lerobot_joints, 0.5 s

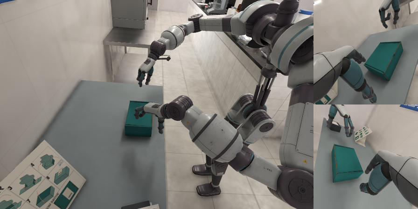R joints 73 61 -84 110 70 -32 3, 639 -182 962, 12 12 -99, 65 74 17, 22, tips 22 28 153, 22 88 154, 8 54 92. L joints 27 47 -29 119 48 -58 5, 599 176 952, 14 -10 -98, -78 60 -17, 119, tips 21 14 152, 30 -125 155, 6 -130 154. Torso joints 559. Base. Camera 636 793 1575, -8 -77 -63, -100 4 8
{"right_j1.pos": 73.3, "right_j2.pos": 61.4, "right_j3.pos": -84.3, "right_j4.pos": 109.9, "right_j5.pos": 70.2, "right_j6.pos": -31.6, "right_j7.pos": 2.6, "right_grip.pos": 19, "right_thumb_x.pos": 21.9, "right_thumb_y.pos": 28.4, "right_thumb_z.pos": 153.0, "right_index_x.pos": 22.4, "right_index_y.pos": 87.9, "right_index_z.pos": 154.1, "right_middle_x.pos": 8.5, "right_middle_y.pos": 54.0, "right_middle_z.pos": 92.3, "left_j1.pos": 27.4, "left_j2.pos": 47.2, "left_j3.pos": -29.0, "left_j4.pos": 118.6, "left_j5.pos": 48.3, "left_j6.pos": -57.9, "left_j7.pos": 4.8, "left_grip.pos": 100, "left_thumb_x.pos": 21.3, "left_thumb_y.pos": 13.8, "left_thumb_z.pos": 151.8, "left_index_x.pos": 29.6, "left_index_y.pos": -125.1, "left_index_z.pos": 155.0, "left_middle_x.pos": 5.7, "left_middle_y.pos": -130.5, "left_middle_z.pos": 154.4, "t1.pos": 558.9, "forward.pos": 0.0, "left.pos": 0.0, "turn_left.pos": 0.0}

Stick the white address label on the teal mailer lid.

{"right_j1.pos": 73.3, "right_j2.pos": 61.4, "right_j3.pos": -84.3, "right_j4.pos": 109.7, "right_j5.pos": 70.4, "right_j6.pos": -31.5, "right_j7.pos": 2.4, "right_grip.pos": 19, "right_thumb_x.pos": 22.0, "right_thumb_y.pos": 28.3, "right_thumb_z.pos": 152.9, "right_index_x.pos": 22.0, "right_index_y.pos": 88.1, "right_index_z.pos": 154.5, "right_middle_x.pos": 8.4, "right_middle_y.pos": 54.0, "right_middle_z.pos": 92.4, "left_j1.pos": 6.1, "left_j2.pos": 56.5, "left_j3.pos": -12.2, "left_j4.pos": 123.8, "left_j5.pos": 40.1, "left_j6.pos": -43.7, "left_j7.pos": 16.7, "left_grip.pos": 77, "left_thumb_x.pos": 21.3, "left_thumb_y.pos": -1.3, "left_thumb_z.pos": 153.6, "left_index_x.pos": 29.5, "left_index_y.pos": -110.2, "left_index_z.pos": 154.5, "left_middle_x.pos": 5.7, "left_middle_y.pos": -112.6, "left_middle_z.pos": 154.3, "t1.pos": 558.9, "forward.pos": 0.0, "left.pos": 0.0, "turn_left.pos": 0.0}
